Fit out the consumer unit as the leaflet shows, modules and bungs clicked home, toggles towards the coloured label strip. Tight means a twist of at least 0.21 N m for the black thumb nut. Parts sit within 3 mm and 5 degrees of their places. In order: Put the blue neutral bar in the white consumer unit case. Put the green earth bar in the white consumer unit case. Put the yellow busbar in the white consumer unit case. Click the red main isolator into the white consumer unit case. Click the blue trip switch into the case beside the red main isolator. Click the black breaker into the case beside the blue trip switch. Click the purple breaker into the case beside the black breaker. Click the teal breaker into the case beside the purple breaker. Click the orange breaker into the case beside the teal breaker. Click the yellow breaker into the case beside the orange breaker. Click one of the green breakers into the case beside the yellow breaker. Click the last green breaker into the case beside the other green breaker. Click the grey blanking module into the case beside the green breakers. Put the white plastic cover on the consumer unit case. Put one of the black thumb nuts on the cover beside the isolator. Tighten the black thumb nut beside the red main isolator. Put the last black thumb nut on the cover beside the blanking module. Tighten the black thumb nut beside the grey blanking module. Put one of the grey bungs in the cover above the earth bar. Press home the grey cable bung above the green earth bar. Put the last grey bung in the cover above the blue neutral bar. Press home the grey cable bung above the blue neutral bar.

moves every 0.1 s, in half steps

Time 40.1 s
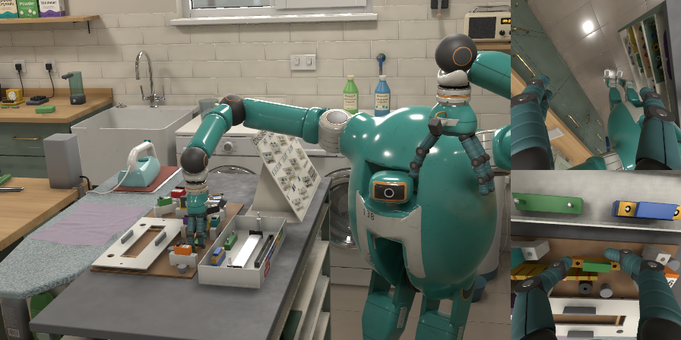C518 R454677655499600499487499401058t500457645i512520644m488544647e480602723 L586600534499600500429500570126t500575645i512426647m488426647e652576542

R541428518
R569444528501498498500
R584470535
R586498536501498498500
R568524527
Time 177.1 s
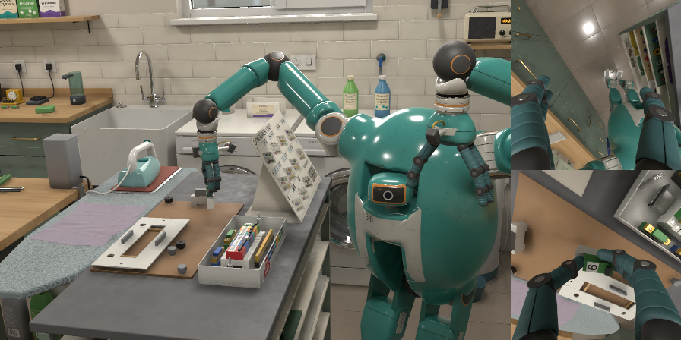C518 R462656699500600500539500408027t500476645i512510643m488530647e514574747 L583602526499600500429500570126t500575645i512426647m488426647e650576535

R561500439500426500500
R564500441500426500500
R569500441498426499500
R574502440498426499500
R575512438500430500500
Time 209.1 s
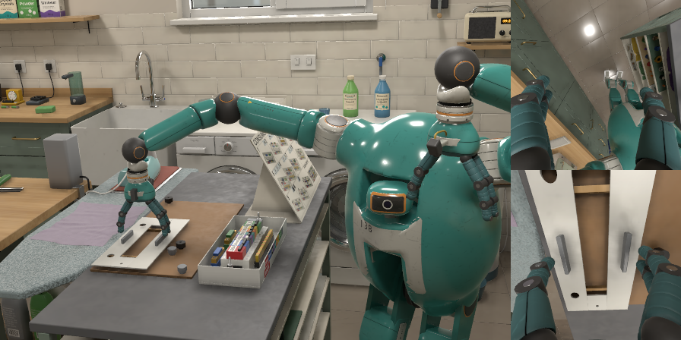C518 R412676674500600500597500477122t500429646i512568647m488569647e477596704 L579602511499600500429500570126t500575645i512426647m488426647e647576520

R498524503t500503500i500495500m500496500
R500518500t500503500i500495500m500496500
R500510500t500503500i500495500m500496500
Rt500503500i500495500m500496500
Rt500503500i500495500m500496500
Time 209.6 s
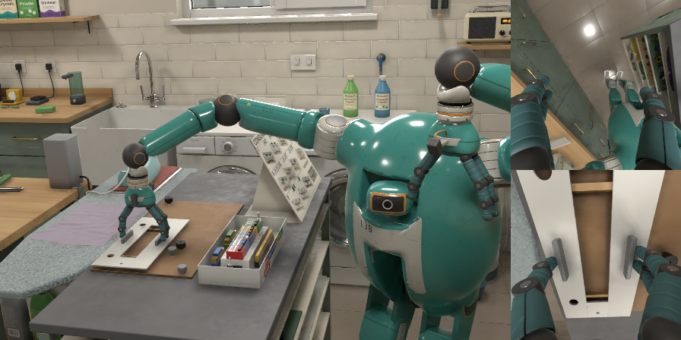C518 R412679674500600500597500477112t500434646i512562647m488563647e476598704 L579602511499600500429500570126t500575645i512426647m488426647e647576520

Rt500503499i500501500m500496499
Rt500499499i500501500m500496499
Rt500504501i500495501m500498501
Rt500515503i500486502m500490502
R500498500t500526503i500479502m500482503
R502488501t500528502i500478501m500480502
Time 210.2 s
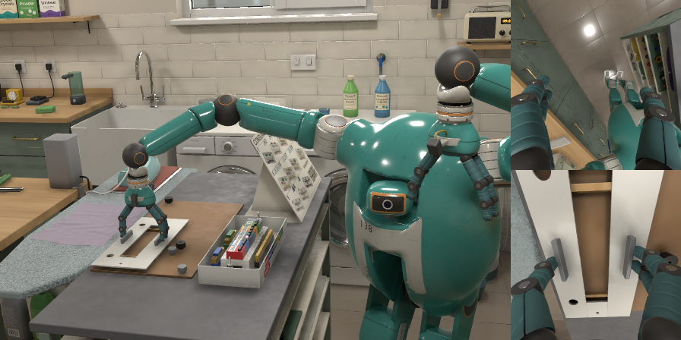C518 R412679674500600500597500477107t500436646i512560647m488560647e476598704 L579602511499600500429500570126t500575645i512426647m488426647e647576520

R508472498t500528501i500478501m500479501
R528452489t500528501
R555442480i500478501
R583452471
R603470462
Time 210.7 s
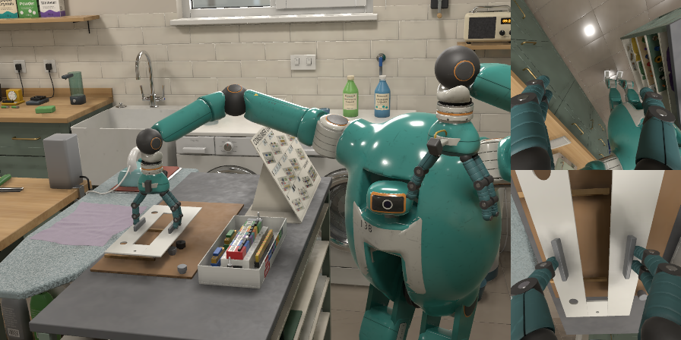C518 R426668669500600500597500477106t500436646i512560647m488559647e482593713 L579602511499600500429500570126t500575645i512426647m488426647e647576520

R609480459
R611480460
R613482461
R611482460
R611480460
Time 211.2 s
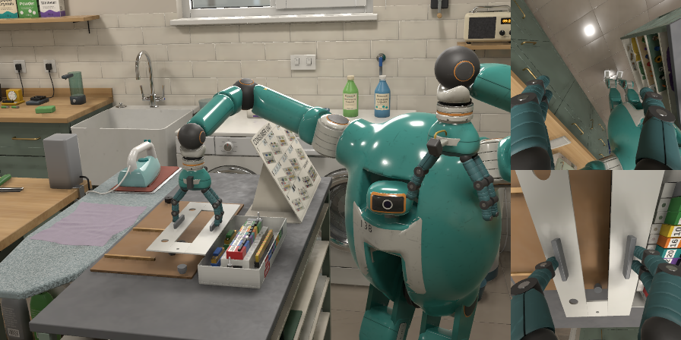C518 R455663658499600500597501477106t500436646i512560647m488559647e490590723 L579602511499600500429500570126t500575645i512426647m488426647e647576520

R611480460502502497500
R608482461
R603484462
R587488469
R568494476
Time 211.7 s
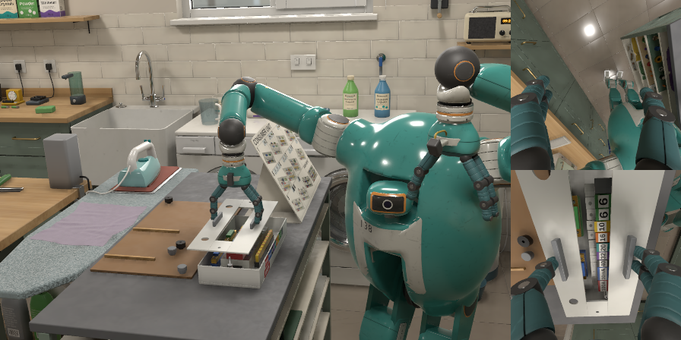C518 R481659649499600501597501475106t500436646i512560647m488559647e490589722 L579602511499600500429500570126t500575645i512426647m488426647e647576520

R542504486
R519512493
R507510497
R501504498
hold
hold
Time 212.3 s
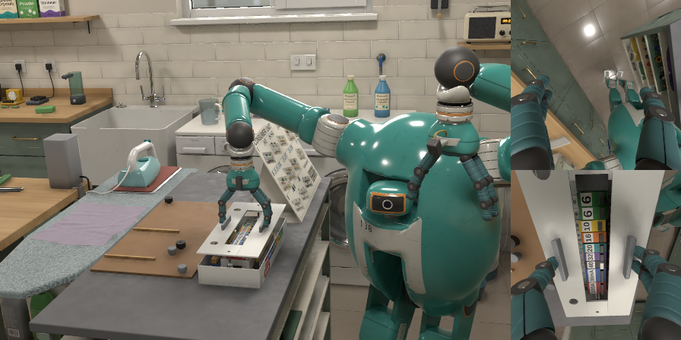C518 R485661647500600500597500476106t500436646i512560647m488559647e488589720 L579602511499600500429500570126t500575645i512426647m488426647e647576520

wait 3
R500500500
R502506501497500501500
R502508501
R500506500
R500506500499500502500
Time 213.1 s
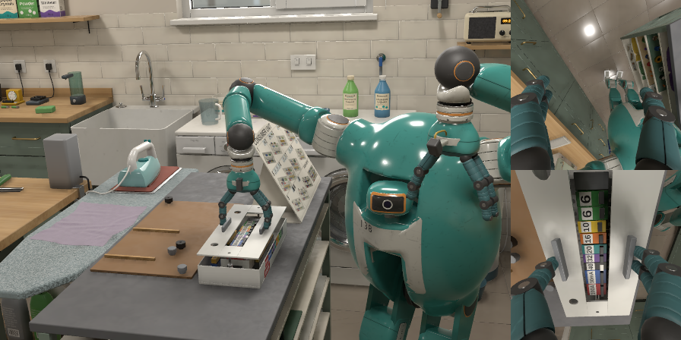C518 R486663647500600499597500476106t500436646i512560647m488559647e489589721 L579602511499600500429500570126t500575645i512426647m488426647e647576520

R500508500
R500508500
R500508500
R500508500
R500508500
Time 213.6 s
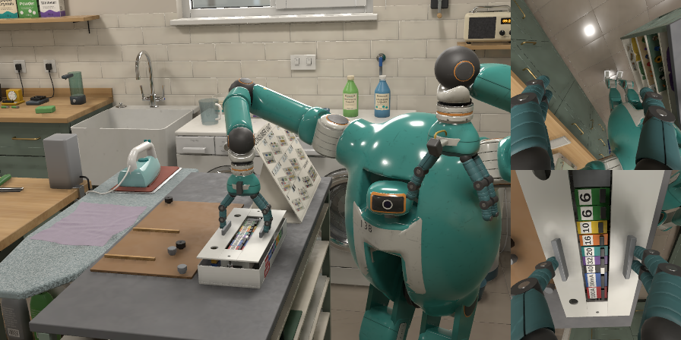C518 R485665647499600499597500476106t500436646i512560647m488559647e488590721 L579602511499600500429500570126t500575645i512426647m488426647e647576520

R500508500
R502508501
R502508501
R500508500
R500508500
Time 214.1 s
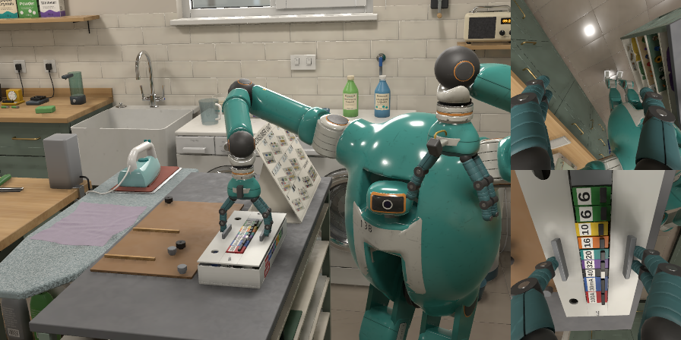C518 R486668647499600499597500476106t500436646i512560647m488559647e488590720 L579602511499600500429500570126t500575645i512426647m488426647e647576520

R500508500
R500508500
R500508500
R500506500
hold
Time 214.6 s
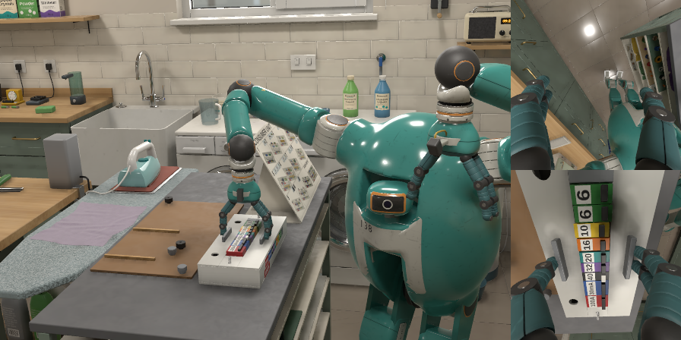C518 R486670647499600499597500476106t500436646i512559647m488559647e487591720 L579602511499600500429500570126t500575645i512426647m488426647e647576520

R500498500
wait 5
R500500500t500516502i500488501m500489501
Rt500501500i500499500m500499500
Rt500499500i500501500m500501500
R500496500t500497500i500502500m500502500
R500482500t500497500i500503500m500503500
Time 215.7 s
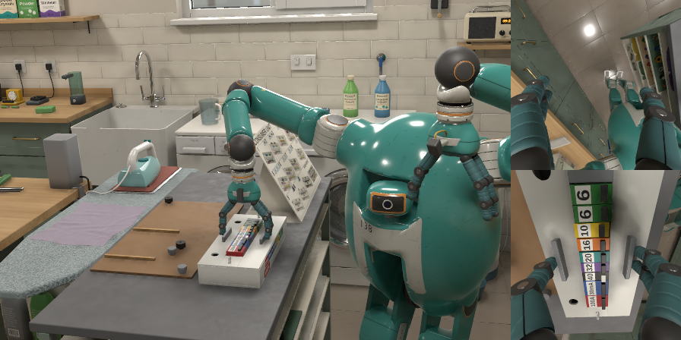C518 R486670647499600499597500476110t500434645i512561647m488561647e488591720 L579602511499600500429500570126t500575645i512426647m488426647e647576520

R500462500t500494500i500507500m500507500
R500440500t500496500
R500428500t500498500
R500440500m500502500
R500462500t500501500
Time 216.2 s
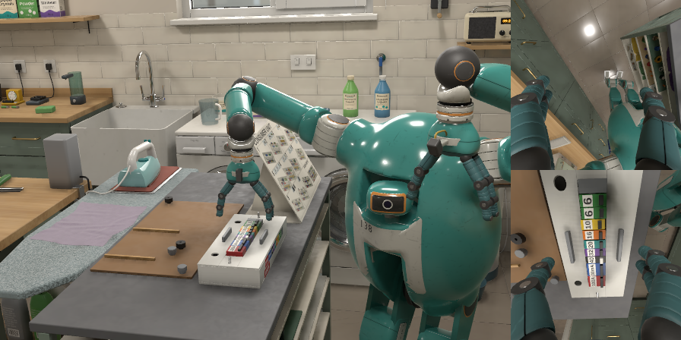C518 R486655647499600498597501476123t500429645i512569647m488569647e490589722 L579602511499600500429500570126t500575645i512426647m488426647e647576520

R500482500
hold
hold
hold
B498498500
B490492500
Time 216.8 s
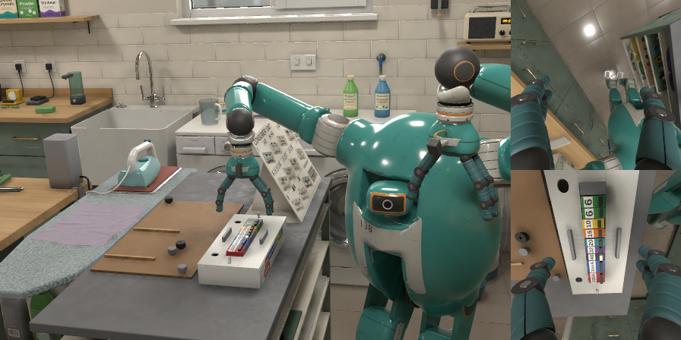C518 R486653647499600499597500476122t500430645i512569647m488569647e490588723 L579602511499600500429500570126t500575645i512426647m488426647e647576520

B480484500
B471477501
B465472501
B461469501
B461469500
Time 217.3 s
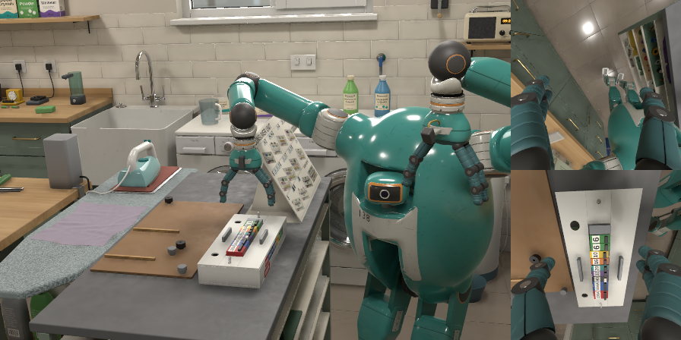C518 R488653667499600499597500476122t500430645i512569647m488569647e492588742 L581602531499600500428500570126t500575645i512426647m488426647e649576540

B464472501
B471477501
B479483500
B490491500
hold
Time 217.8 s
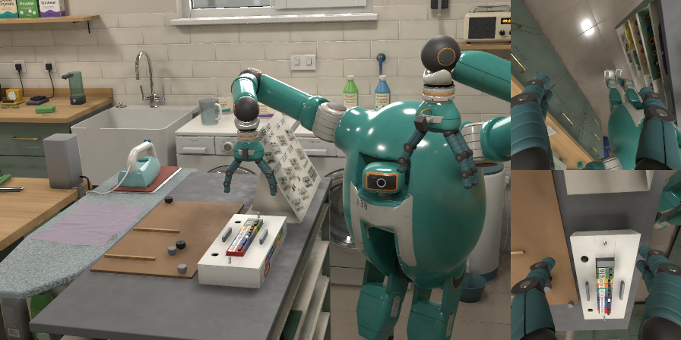C518 R489653686499600498597500476122t500430645i512569647m488569647e494588760 L583602550499600499428500570126t500575645i512426647m488426647e651576558

hold
hold
hold
hold
hold
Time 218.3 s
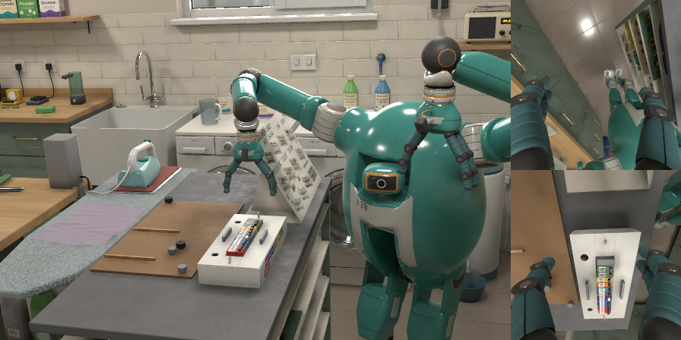C518 R489653684499600499597500476122t500430645i512569647m488569647e494588759 L583602548499600500428500570126t500575645i512426647m488426647e651576557

hold
hold
hold
R499500502t500501500i500499500m500499500
R488504504t500510500i500491500m500491500
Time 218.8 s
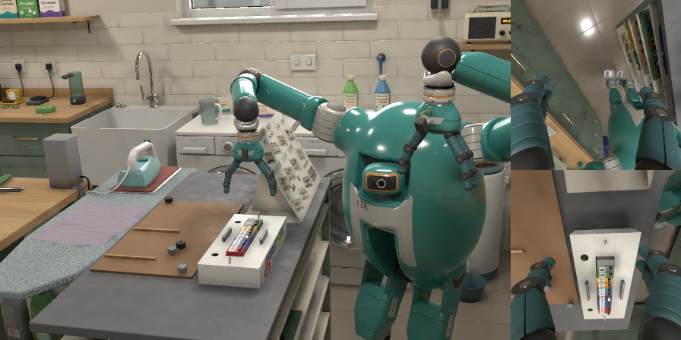C518 R489653684499600499597500476122t500430645i512569647m488569647e494588760 L583602548499600500428500570126t500575645i512426647m488426647e651576557

R471506508500502500500t500512500i500488500m500488500
R444512515500504500500t500511500i500488500m500488500
R420518524500504500500t500507500i500488500m500489500
R404522535500506500500t500505500i500488500m500488500
R397522542500508500500t500504500i500488500m500488500
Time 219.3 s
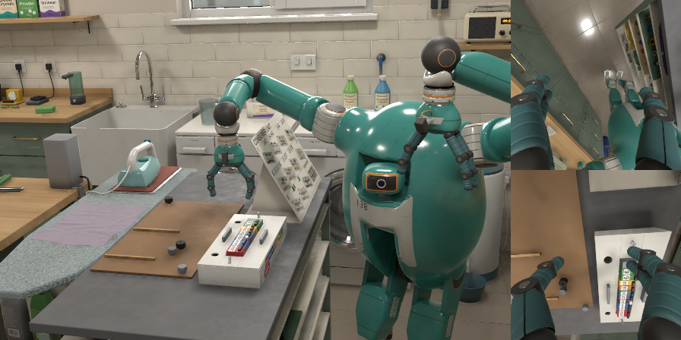C518 R473657690500600499596500473090t500444646i512551647m488552647e495589761 L583602548499600500428500570126t500575645i512426647m488426647e651576557

R398522552500510500500t500505500i500488500m500488500
R401522562501510503500t500507500i500488500m500488500
R407522572501510503500t500509500i500488500m500488500
R414520579501512503500t500510500i500490500m500489500
R423518587500512500500t500509500i500495500m500495500
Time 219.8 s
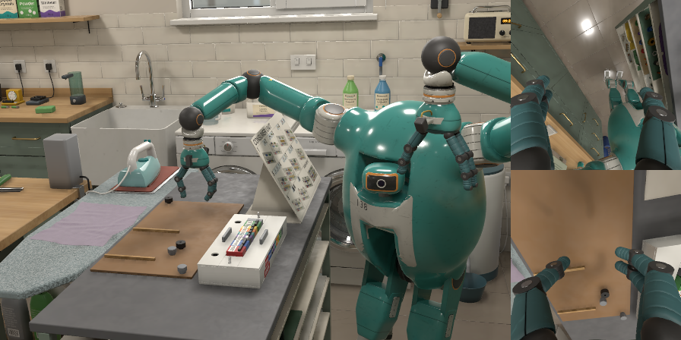C518 R449662705500600499594500465066t500453646i512536647m488536647e496590763 L583602548499600500428500570126t500575645i512426647m488426647e651576557

R431516594500512500500t500509500i500496500m500496500
R437516600501510503500t500511500i500498500
R442516603501510503500t500505499i500494499m500494499
R445514602502510501500i500499500m500499500
R445514602502510501500t500504499i500497499m500497499
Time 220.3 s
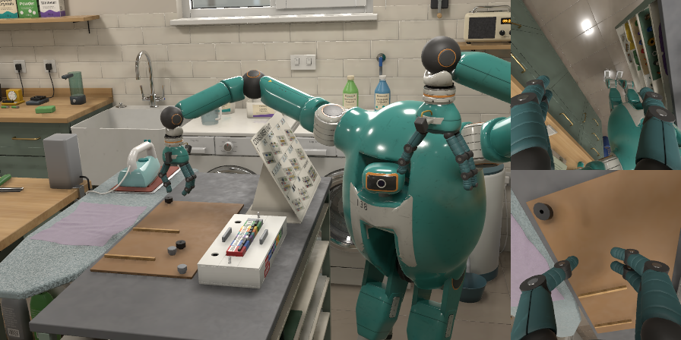C518 R430667734500600499589499455047t500465645i512529646m488529646e496591764 L583602548499600500428500570126t500575645i512426647m488426647e651576557

R447514601502508501500t500512498i500493499m500493499
R450514596502508501500t500501500i500501500m500499500
R457514582t500499501i500503501m500503501
R466516564502504501500t500496501m500505501
R480518537
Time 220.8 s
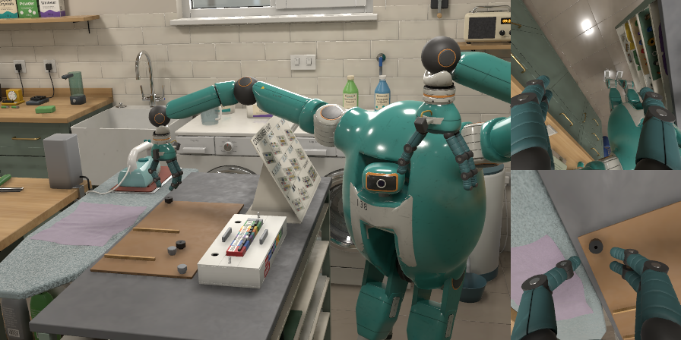C518 R418671758501600500586499449044t500468645i512529647m488529647e491595759 L583602548499600500428500570126t500575645i512426647m488426647e651576557

R492518516
R497512505
hold
hold
hold
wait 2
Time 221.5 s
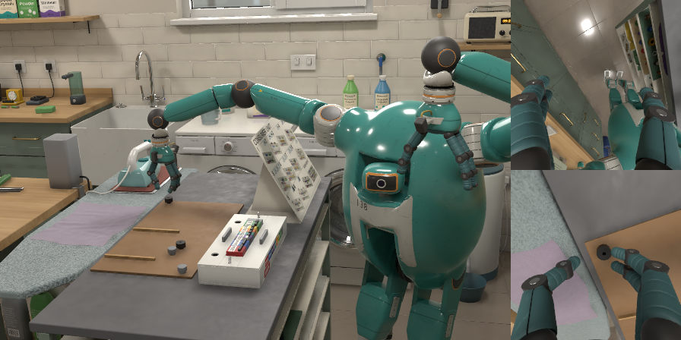C518 R417673760500600500586500449045t500468645i512530647m488530647e489597758 L583602548499600500428500570126t500575645i512426647m488426647e651576557

hold
R509514494t500505500i500495500m500495500
R516526489497500501500
R516532489i500495500m500495500
R511530493t500505500i500494500m500495500
